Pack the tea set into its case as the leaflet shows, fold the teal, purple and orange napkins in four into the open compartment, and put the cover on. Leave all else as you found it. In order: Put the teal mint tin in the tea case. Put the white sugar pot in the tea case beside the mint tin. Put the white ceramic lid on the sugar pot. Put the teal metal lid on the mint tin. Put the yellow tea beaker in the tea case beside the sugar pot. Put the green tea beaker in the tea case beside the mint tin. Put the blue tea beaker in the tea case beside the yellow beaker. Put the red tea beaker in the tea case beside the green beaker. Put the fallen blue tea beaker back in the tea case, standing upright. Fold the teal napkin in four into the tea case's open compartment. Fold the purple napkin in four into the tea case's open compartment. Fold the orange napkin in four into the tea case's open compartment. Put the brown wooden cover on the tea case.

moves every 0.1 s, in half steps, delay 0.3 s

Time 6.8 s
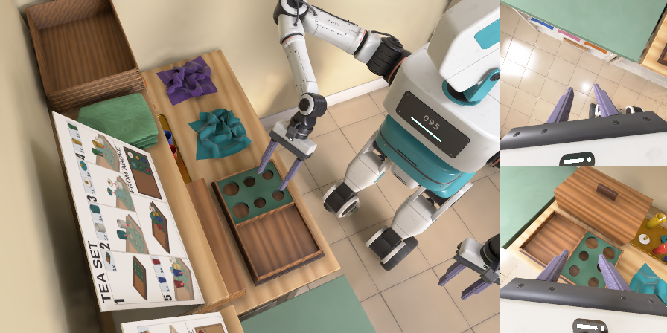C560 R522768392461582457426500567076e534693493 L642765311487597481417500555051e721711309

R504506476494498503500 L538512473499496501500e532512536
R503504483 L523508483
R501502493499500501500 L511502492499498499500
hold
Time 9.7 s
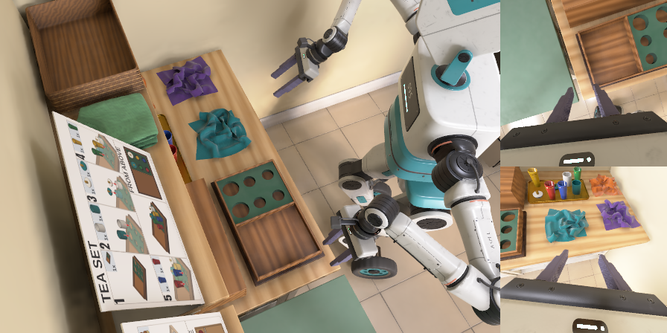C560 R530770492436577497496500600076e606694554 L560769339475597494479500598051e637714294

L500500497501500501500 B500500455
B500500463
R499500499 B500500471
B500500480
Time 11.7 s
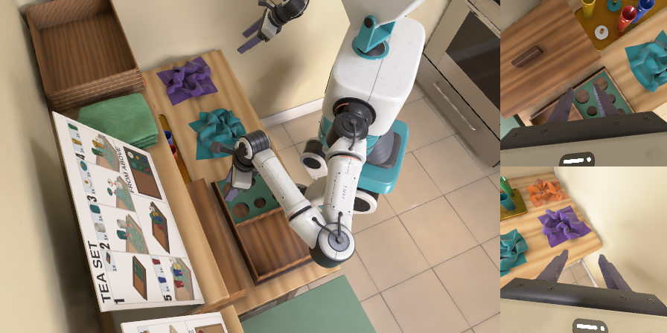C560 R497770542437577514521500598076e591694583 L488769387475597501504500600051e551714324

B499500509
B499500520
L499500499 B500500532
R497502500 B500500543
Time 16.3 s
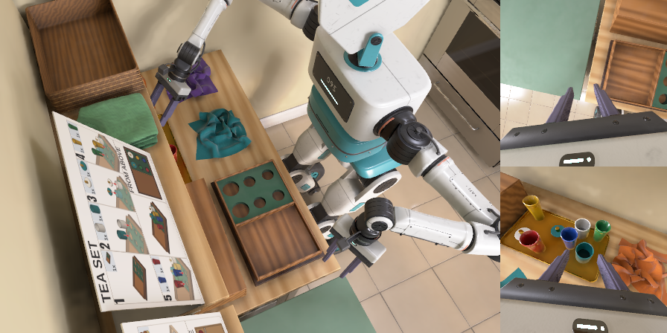C560 R422787464450577460437500578070e496705547 L564769328481597482431500572051e651714329

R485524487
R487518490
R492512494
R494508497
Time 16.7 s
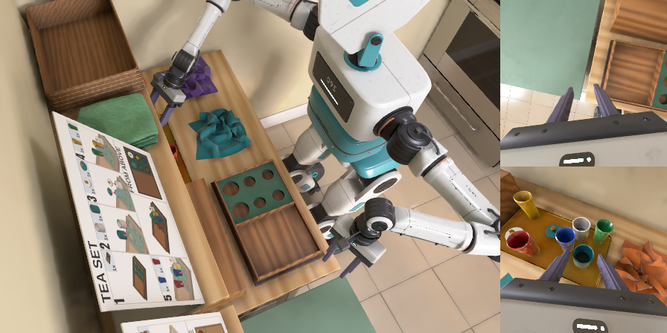C560 R417794461450577460437500578070e492708541 L564769328481597482431500572051e651714329

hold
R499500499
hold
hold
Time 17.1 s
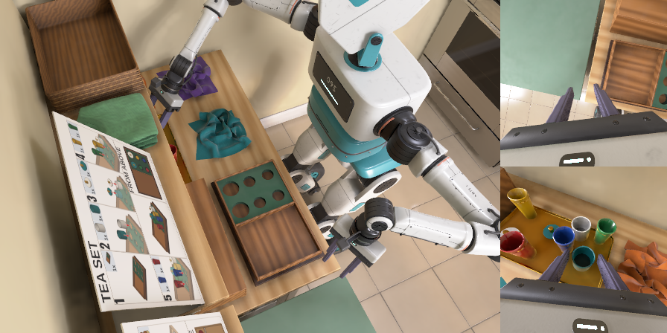C560 R415797460450577460437500578070e491709538 L564769328481597482431500572051e651714329

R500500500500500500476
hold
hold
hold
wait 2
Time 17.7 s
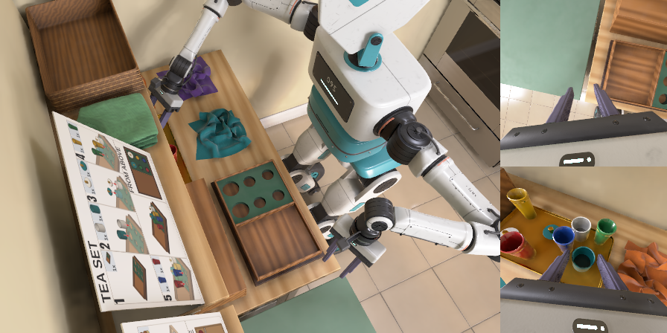C560 R415797460450577460437500578058e491709538 L564769328481597482431500572051e651714329

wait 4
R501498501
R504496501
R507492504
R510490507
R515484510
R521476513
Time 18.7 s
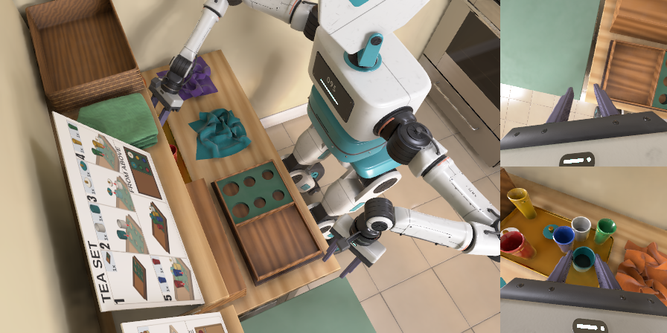C560 R416797460450577460437500578052e491709538 L564769328481597482431500572051e651714329

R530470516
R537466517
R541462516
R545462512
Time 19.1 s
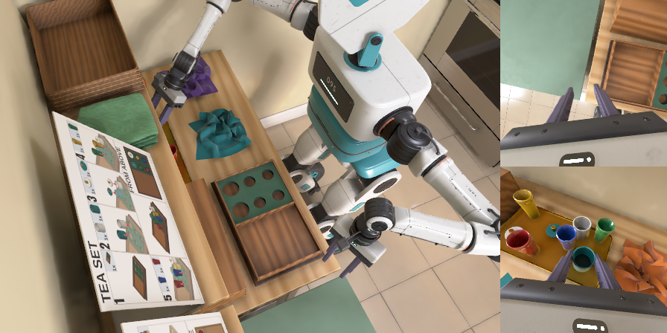C560 R419793462450577460437500578052e493708543 L564769328481597482431500572051e651714329

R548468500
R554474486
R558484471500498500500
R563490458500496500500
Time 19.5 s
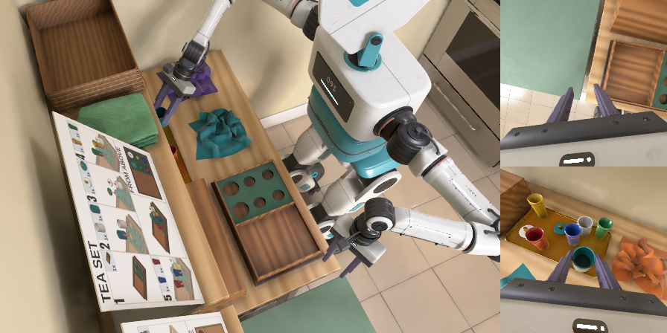C560 R428785465450576460437500578052e499706551 L564769328481597482431500572051e651714329

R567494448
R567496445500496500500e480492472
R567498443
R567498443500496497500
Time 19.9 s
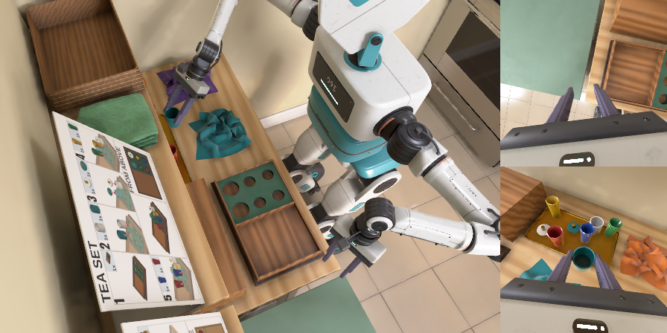C560 R440781460450576459436500577052e501706553 L564769328481597482431500572051e651714329

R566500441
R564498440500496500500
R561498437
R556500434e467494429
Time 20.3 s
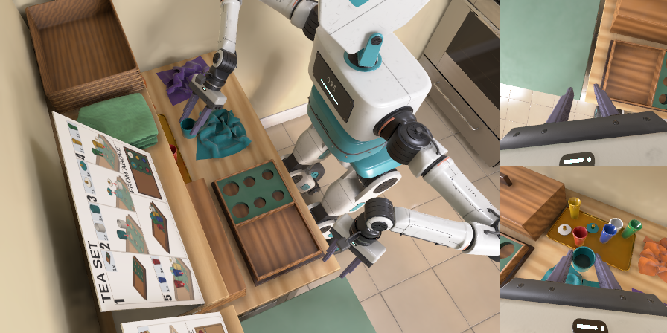C560 R453780449451576458435500576052e496704546 L564769328481597482431500572051e651714329

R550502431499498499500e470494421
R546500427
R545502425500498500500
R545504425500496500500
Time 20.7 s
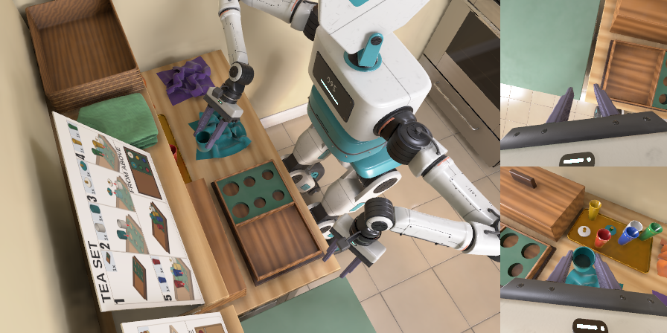C560 R468780434452577457433500575052e489704533 L564769328481597482431500572051e651714328

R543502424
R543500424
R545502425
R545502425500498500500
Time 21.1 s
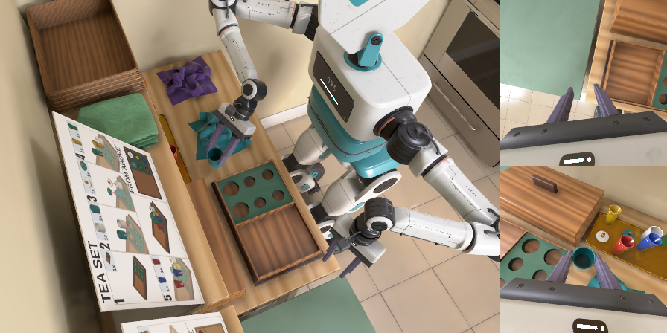C560 R478781418453577457432500573052e484704513 L564769328481597482431500572051e651714329

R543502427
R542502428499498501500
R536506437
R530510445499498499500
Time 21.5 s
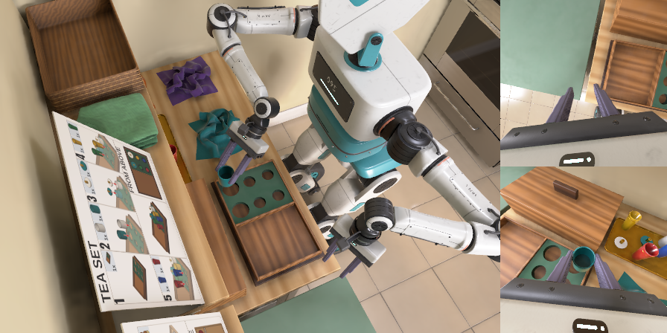C560 R487781401453577456432500573052e484706493 L564769328481597482431500572051e651714329

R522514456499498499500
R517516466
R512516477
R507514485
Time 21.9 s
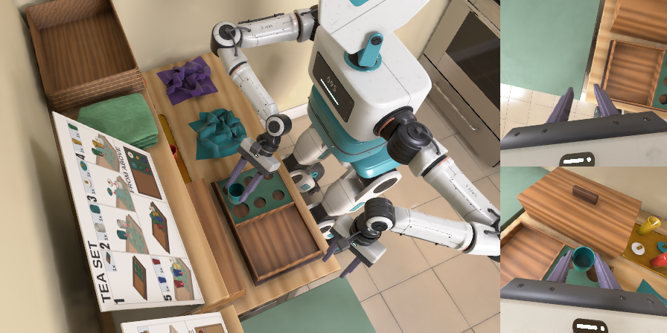C560 R495782387454577456431500572052e488709477 L564769328481597482431500572051e651714328

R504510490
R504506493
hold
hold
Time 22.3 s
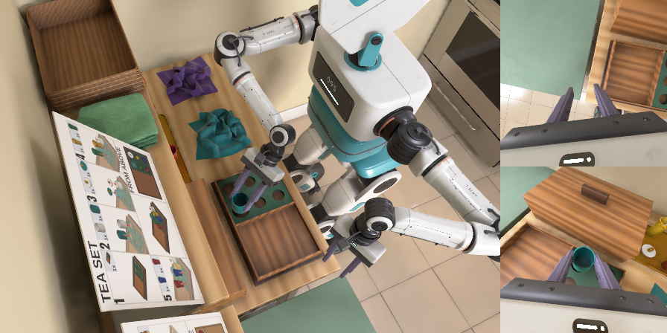C560 R498786382454577455431500572052e490712472 L564769328481597482431500572051e651714329

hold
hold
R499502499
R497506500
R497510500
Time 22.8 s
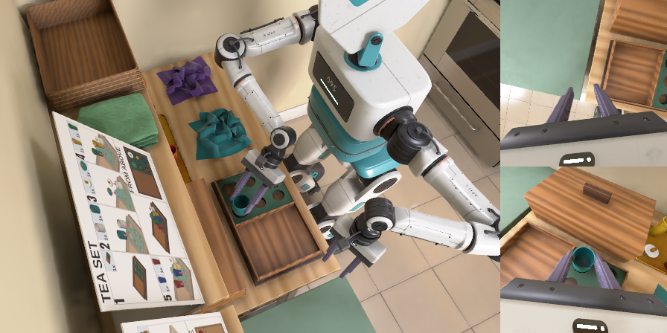C560 R499787381454577455431500572052e490712471 L564769328481597482431500572051e651714329

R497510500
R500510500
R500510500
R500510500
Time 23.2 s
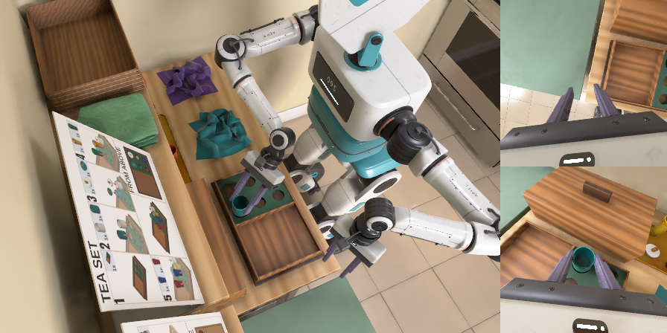C560 R498788380454577455431501572052e490713471 L564769328481597482431500572051e651714329

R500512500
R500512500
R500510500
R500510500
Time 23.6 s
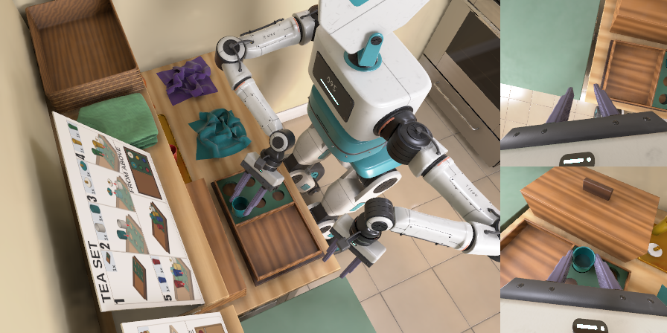C560 R498790380454577455431500572052e490714470 L564769328481597482431500572051e651714329

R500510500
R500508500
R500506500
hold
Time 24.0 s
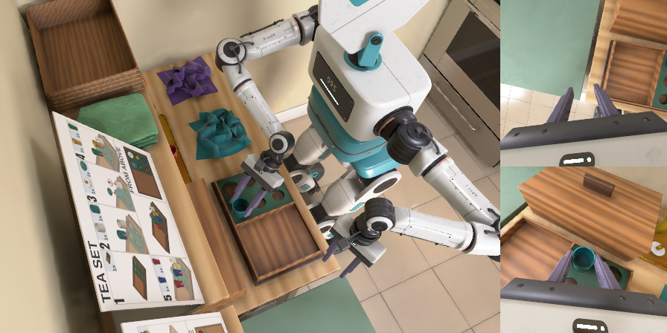C560 R498793380454577455431500572052e491716470 L564769328481597482431500572051e651714329

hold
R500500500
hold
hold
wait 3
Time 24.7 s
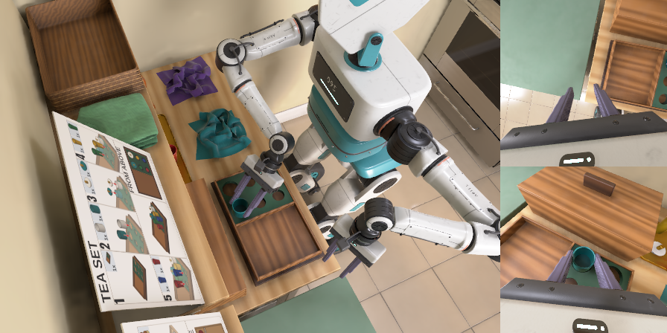C560 R498793380454577455431500572052e491716470 L564769328481597482431500572051e651714329

R500500500500500500511
hold
hold
hold
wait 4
